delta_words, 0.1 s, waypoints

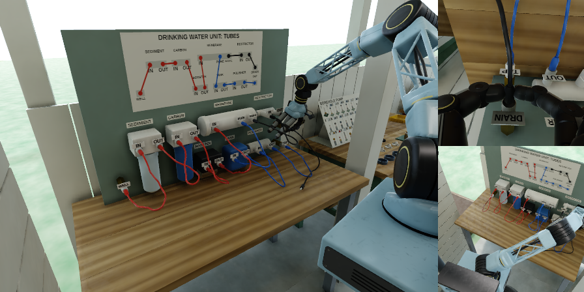R 374 464 1269, -14 96 23, -85 0 -53, 9, tips 0 -19 157, 30 126 155, 0 13 159, -30 124 157. Base. Camera 636, -1 39 92, 100 3 0

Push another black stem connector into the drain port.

R left 2 away 4 ccw 1 close 9t500514491i500500500m500475484r500503496 B500500500
